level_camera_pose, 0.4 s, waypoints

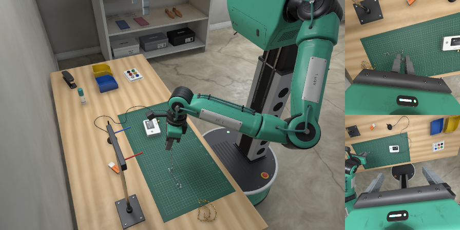R -111 328 930, 0 100 0, -42 0 91, 110. L -7 717 615, -19 98 -5, -2 5 100, 12. Camera 873, 1 68 74, 100 -1 0
R472582483500600500458500591110 L498679404481598495498505600012

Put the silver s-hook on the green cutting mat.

L495703416501600499509501600000
